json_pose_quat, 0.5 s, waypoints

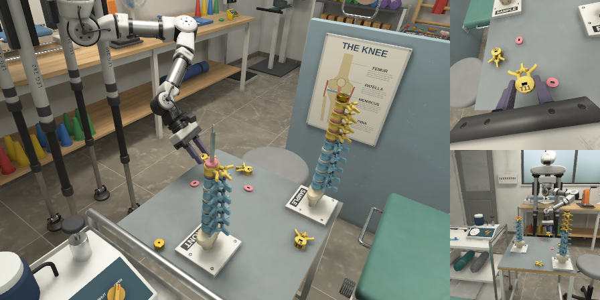R 760 18 795, 68 11 -73, 15 -99 -1, 37. Base. Camera 1281 -673 1407, -44 70 -56, 83 56 5
{"arm": {"position": [0.760, 0.018, 0.795], "rotation": [0.034, -0.927, -0.066, -0.367], "gripper": 0.037}, "base": [0.000, 0.000, 0.000]}

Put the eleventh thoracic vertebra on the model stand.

{"arm": {"position": [0.847, -0.062, 0.947], "rotation": [0.017, -0.928, -0.035, -0.371], "gripper": 0.031}}
